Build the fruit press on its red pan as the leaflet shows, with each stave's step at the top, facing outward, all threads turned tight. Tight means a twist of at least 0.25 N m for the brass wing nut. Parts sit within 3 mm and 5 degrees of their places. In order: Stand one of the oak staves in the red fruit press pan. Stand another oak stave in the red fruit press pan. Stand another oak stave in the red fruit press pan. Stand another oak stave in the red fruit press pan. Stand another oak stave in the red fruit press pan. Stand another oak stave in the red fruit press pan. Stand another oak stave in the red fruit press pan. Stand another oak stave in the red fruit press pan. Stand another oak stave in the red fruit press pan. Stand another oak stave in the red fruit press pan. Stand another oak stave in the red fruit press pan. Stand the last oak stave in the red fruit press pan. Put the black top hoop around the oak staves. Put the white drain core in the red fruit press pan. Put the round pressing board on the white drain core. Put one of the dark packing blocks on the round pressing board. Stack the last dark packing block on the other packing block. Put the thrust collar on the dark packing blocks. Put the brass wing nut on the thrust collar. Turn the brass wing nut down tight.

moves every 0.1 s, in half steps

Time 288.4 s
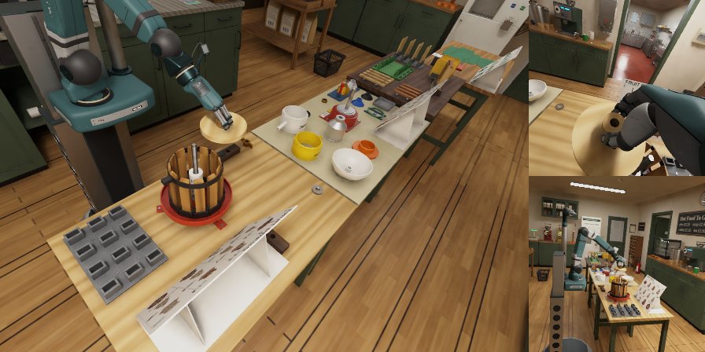C545 R484613415539589525555499416035t516521624i521570625m504570625e375527459

R414494437498520503500
R419496440498518503500
R437508453498514503500
R460518468499510502500
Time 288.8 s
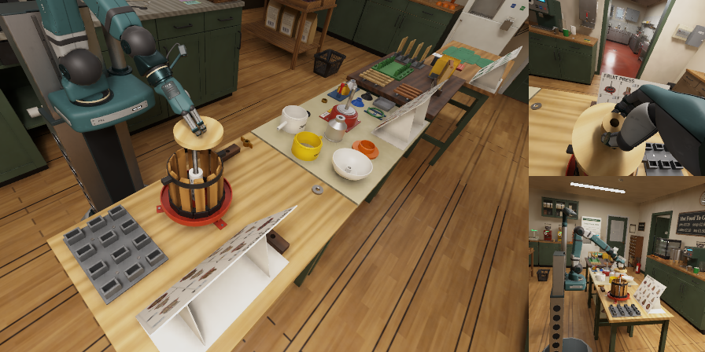C545 R469613405540590519544499410035t516521624i521570625m504570625e367526462

R480516482
R492508491
hold
hold
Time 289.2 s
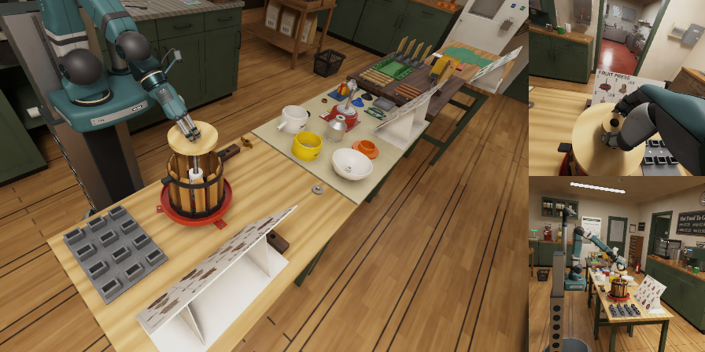C545 R466615403540590518542499409035t516521624i521570625m504570625e368526462

hold
hold
R501512498499498502500
R502524497498498503500
R502530497
